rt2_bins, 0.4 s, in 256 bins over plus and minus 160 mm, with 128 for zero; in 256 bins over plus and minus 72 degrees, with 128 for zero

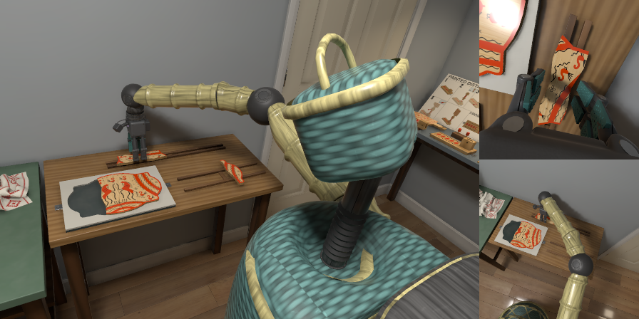R 936 82 826, 0 0 -100, 100 -5 0, 61. Base. Camera -161 361 1516, 70 -49 -53, -50 -85 12

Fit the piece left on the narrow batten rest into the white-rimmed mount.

0 130 127 119 128 128 128 116 128 128 128
